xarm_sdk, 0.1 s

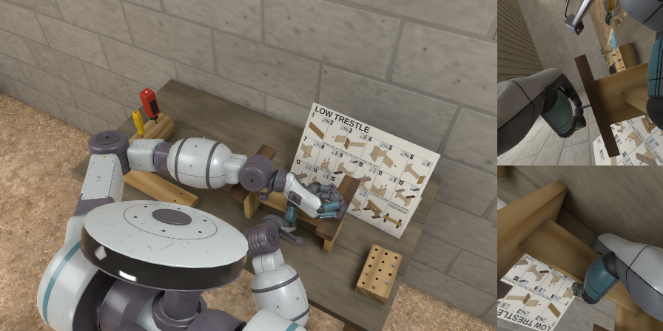R 676 20 99, 98 8 17, 17 2 -99, 24, tips 22 29 150, 31 81 151, 6 66 151. L 639 -128 232, 72 -66 -22, 65 75 -10, 0, tips 24 -46 133, 27 -67 136, 9 -55 83. Base. Camera -73 -300 1222, 53 36 -77, 51 -86 -4
right.set_servo_cartesian([676.1, 19.7, 98.7, -80.2, 0.1, -85.4])
right.set_gripper_position(174)
right.move_thumb(22.2, 28.7, 149.6)
right.move_index(30.5, 80.5, 151.2)
right.move_middle(6.0, 66.2, 151.0)
left.set_servo_cartesian([638.6, -127.6, 232.3, -155.2, 75.9, 163.2])
left.set_gripper_position(0)
left.move_thumb(24.3, -46.4, 132.9)
left.move_index(27.5, -66.7, 135.8)
left.move_middle(8.9, -54.8, 82.7)
base.move(0.0, 0.0, 0.0)

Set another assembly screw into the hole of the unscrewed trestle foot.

right.set_servo_cartesian([676.4, 19.5, 98.6, -80.5, -0.2, -85.4])
right.set_gripper_position(69)
right.move_thumb(26.4, 71.7, 135.6)
right.move_index(30.1, 64.1, 147.4)
right.move_middle(6.7, 58.6, 148.2)
left.set_servo_cartesian([638.6, -127.6, 225.3, -154.9, 75.8, 163.5])
left.move_thumb(24.6, -49.1, 131.9)
left.move_index(27.7, -64.1, 134.1)
left.move_middle(8.9, -54.9, 82.1)
